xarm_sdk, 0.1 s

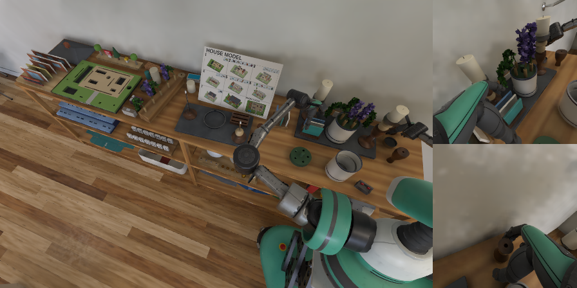R 745 -174 818, 28 23 -93, 64 -77 0, 62, tips 15 8 125, 24 85 125, 6 85 125, -10 40 66, -22 39 60. L 552 262 963, -14 -33 -93, -91 42 -1, 96, tips 15 12 123, 24 -106 124, 6 -106 125, -10 -41 66, -21 -39 60. Base. Camera -168 455 1815, 45 19 -87, 35 -93 -2
right.set_servo_cartesian([745.4, -173.5, 817.6, 179.9, -21.4, 39.5])
right.set_gripper_position(550)
right.move_thumb(14.7, 7.8, 124.7)
right.move_index(24.0, 84.7, 125.4)
right.move_middle(6.1, 85.1, 125.3)
right.move_ring(-10.1, 40.4, 65.9)
right.move_little(-21.6, 39.3, 59.7)
left.set_servo_cartesian([551.6, 261.9, 963.3, -179.6, -20.9, -115.1])
left.set_gripper_position(850)
left.move_thumb(15.1, 12.1, 123.0)
left.move_index(23.7, -106.1, 123.8)
left.move_middle(6.1, -106.3, 125.3)
left.move_ring(-10.0, -40.5, 66.1)
left.move_little(-21.1, -39.0, 59.6)
base.move(0.0, 0.0, 0.0)

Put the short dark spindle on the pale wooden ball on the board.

right.set_servo_cartesian([746.9, -172.6, 812.2, 179.8, -21.4, 39.4])
right.set_gripper_position(548)
right.move_thumb(14.8, 7.8, 124.7)
right.move_index(24.0, 84.7, 125.3)
right.move_middle(6.0, 84.7, 125.3)
right.move_ring(-10.1, 40.4, 65.7)
right.move_little(-21.4, 39.0, 59.7)
left.set_servo_cartesian([551.2, 261.7, 962.9, -179.6, -20.9, -115.1])
left.move_thumb(14.8, 11.7, 123.2)
left.move_index(23.7, -106.2, 123.7)
left.move_middle(6.0, -106.3, 125.2)
left.move_ring(-10.0, -40.5, 65.6)
left.move_little(-21.2, -39.1, 59.5)
base.move(0.0, -0.1, 0.0)
